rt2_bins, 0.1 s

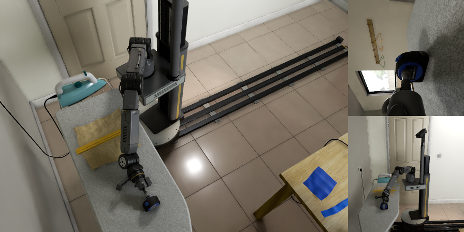R 493 662 925, 15 98 -10, 28 -14 -95, 0. Base. Camera 665 968 2091, -38 -41 -83, -77 63 4

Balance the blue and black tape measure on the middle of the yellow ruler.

0 128 128 131 128 128 128 255 128 128 128
